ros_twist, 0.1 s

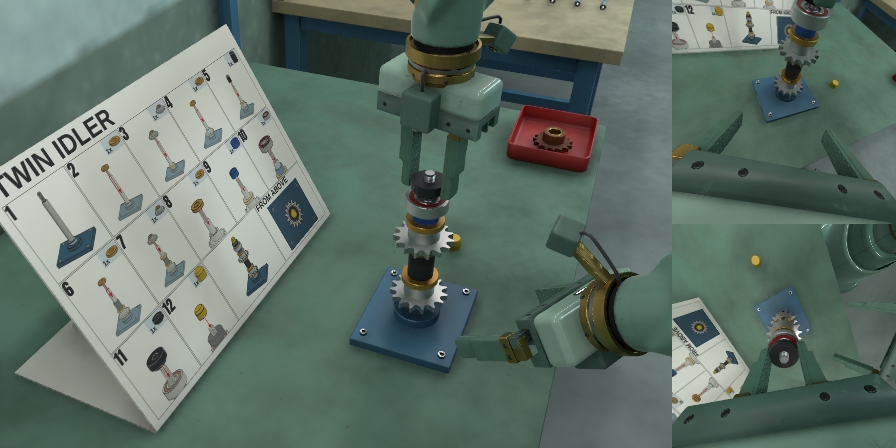R 506 -45 204, 0 0 -100, -88 48 0, 36. L 415 51 102, 53 -55 -65, -71 -70 0, 110. Base. Camera 529 591 610, 10 -80 -60, -99 -12 0

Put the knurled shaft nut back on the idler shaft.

right_twist: {linear: {x: 0.000, y: 0.000, z: 0.000}, angular: {x: 0.00, y: 0.00, z: 0.00}}
right_gripper: {position: 0.027}
left_twist: {linear: {x: 0.000, y: 0.000, z: 0.000}, angular: {x: 0.00, y: 0.00, z: 0.00}}
left_gripper: {position: 0.110}
cmd_vel: {linear: {x: 0.000, y: 0.000}, angular: {z: 0.00}}
